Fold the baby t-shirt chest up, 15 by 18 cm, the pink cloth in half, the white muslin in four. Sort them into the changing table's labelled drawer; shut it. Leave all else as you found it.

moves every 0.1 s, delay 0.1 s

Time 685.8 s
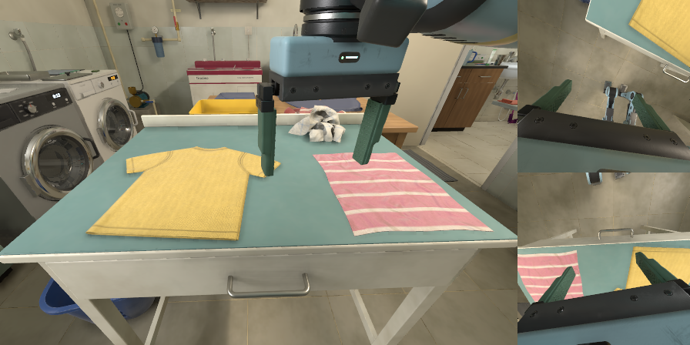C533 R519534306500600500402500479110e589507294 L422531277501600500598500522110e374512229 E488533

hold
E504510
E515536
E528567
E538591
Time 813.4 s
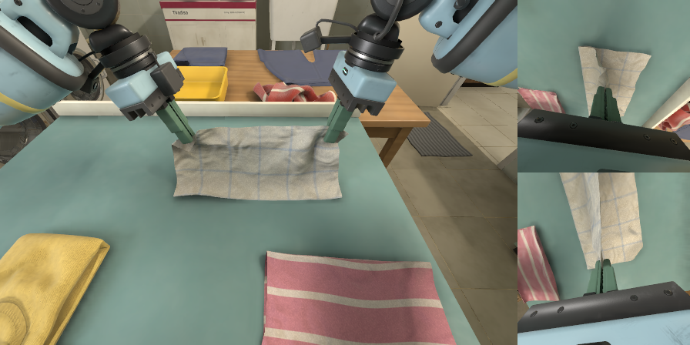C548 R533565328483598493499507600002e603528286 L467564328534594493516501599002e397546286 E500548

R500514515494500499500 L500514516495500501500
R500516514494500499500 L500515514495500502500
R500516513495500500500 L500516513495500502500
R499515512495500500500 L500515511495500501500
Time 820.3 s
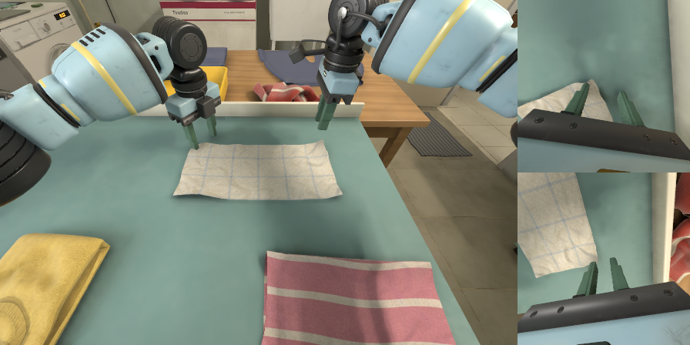C548 R538576356495600500500500600023e585530294 L465586354500600500557500582051e418544294 E500548

L496498504500502500500
L497497501500504500500
L497494500500505500500
L497491500500506500497
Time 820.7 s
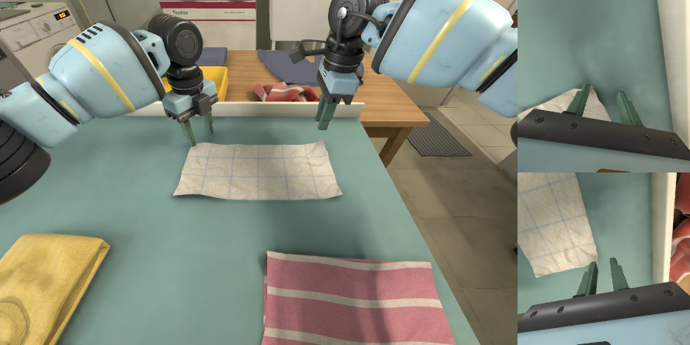C548 R538576356495600500500500600023e585530294 L463585356500600500560500580048e418544295 E500548

L497487500500506500500
L498485500500506501500
L499483500500506501500
L499483499500506500500
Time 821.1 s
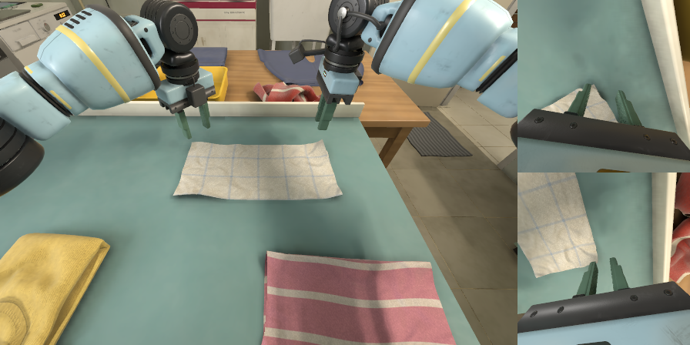C548 R538576356495600500500500600023e585530294 L462579356500600500567500574045e418541295 E500548

L499489500
hold
hold
hold
R500500499500504500500 L504498494501502500500
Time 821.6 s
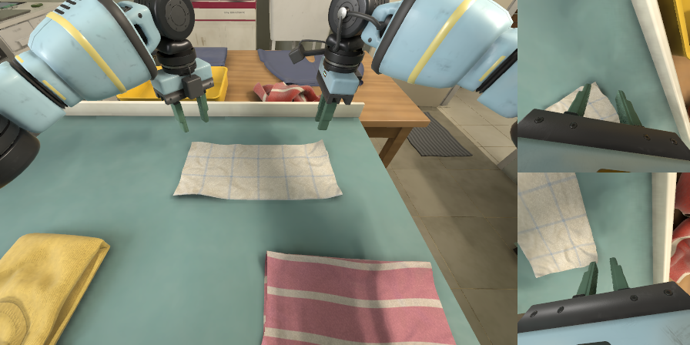C548 R538576356495600500500500600023e585530294 L461576356500600500570500571045e419538295 E500548

R500500499500507500503 L507496488501504500497
R500500499500509499500 L509495486501506500500e493498498
R500500498500510499500 L510495485501506500500e493496498
R499500498499511499500 L512494484502506501500
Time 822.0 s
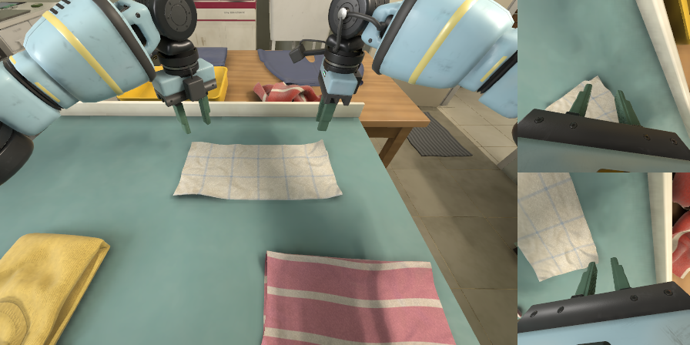C548 R538576355495600500509500600026e585530294 L464574352500600501574499567042e416538294 E500548

R500500498499512499500 L513494483502507501500
R500500497499513499500 L514494482502508500500e496494499
R501500497500514499503e503495499 L514495482502508500500e494490497
R500500497500515499500 L516495481502508500500e498492499
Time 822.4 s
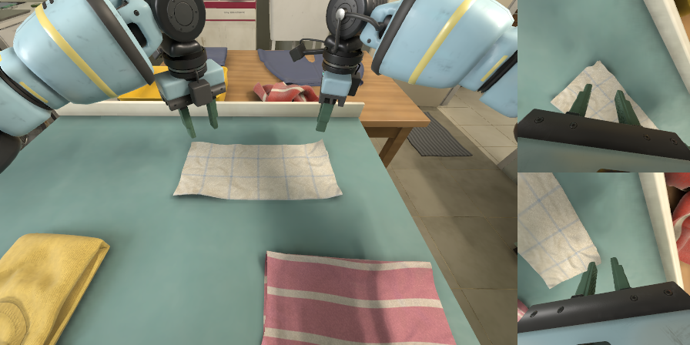C548 R538576354497600500527501596026e585530293 L470571344499600505581498559042e414536293 E500548

R500500496499515500500 L518495481502509500497e501496500
R500500496499516500500 L519497481502509500500e503499501
R501500496499516499500 L520498481503509500500e504498501
R500500495499516498500 L521499481502509501500
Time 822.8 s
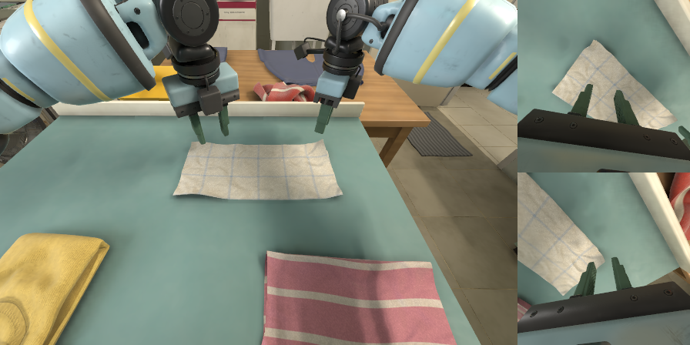C548 R538575352497600500549502587029e587528293 L477569336500600509588496548039e414534293 E500548

R500500495499517499503 L522500481502508501500
R500500496499517499500 L524501481502508501500
R500500495499517499500 L525501481502508501500
R499500494499517499500 L526501481503508501500
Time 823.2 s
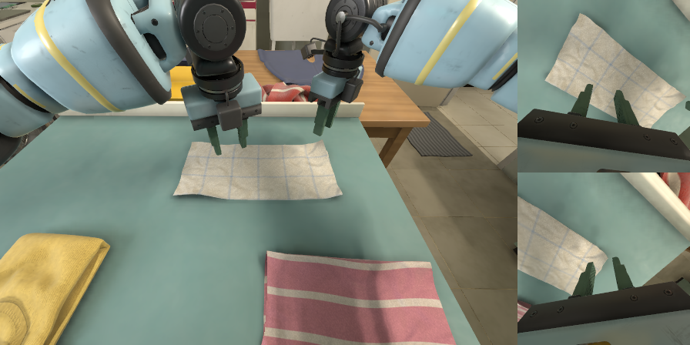C548 R538576350499600498571501570032e587528293 L489570327500599513594496534039e420534294 E500548

R500501495499517500500 L527502482503508501500
R500502495500516500500 L528502483502508501500
R500503494500516500503 L528503485502507501500
R500504494499516501500 L528503486502507501500e524495502
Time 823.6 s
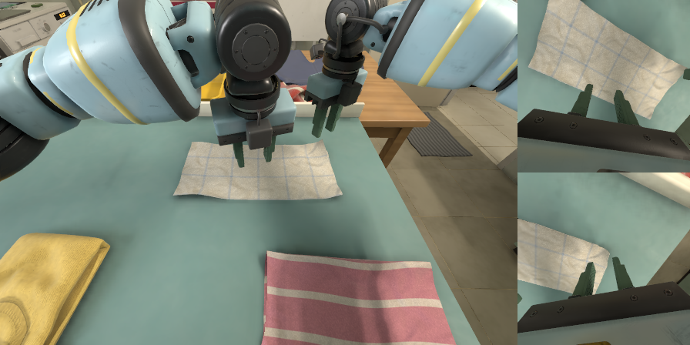C548 R538576348499600498585502552032e589528292 L499570320500599516597496524039e426534296 E500548

R500505494499515501500 L528503488502508501500
R499505494499514500500 L527503491502507501500
R499505494499514500500 L526504494502506501500
R500505495499514501500 L525505495501505501500
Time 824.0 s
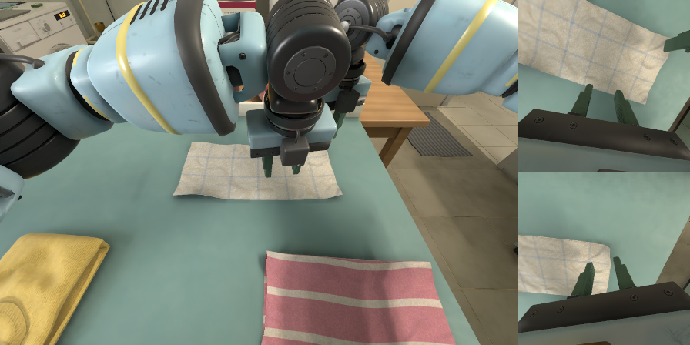C548 R538578346498600497595503531035e591528292 L511572315500598520599498513039e436532296 E500548

R500505495500512501500 L524505496501503501500
R500505495500511500500 L524507497501503501500
R500505495499511500500 L523508497501503501497
R500504496499510500500 L522508498500502501500
